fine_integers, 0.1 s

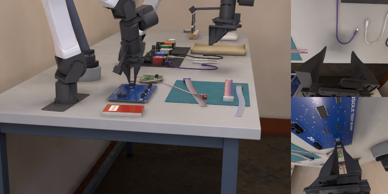R 194 -90 31, -6 50 -86, -99 -11 0, 16. L 399 296 111, -5 1 -100, 9 100 0, 75. Camera 644 -1554 378, -26 93 -26, 96 27 1
19427,-8953,3093,-20388,18282,5572,1648,39896,29567,11102,-1418,-30901,-58,7500

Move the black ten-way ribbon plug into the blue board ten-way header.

19516,-8850,3216,-20366,18247,5566,3240,39895,29558,11101,-1422,-30901,-58,7500
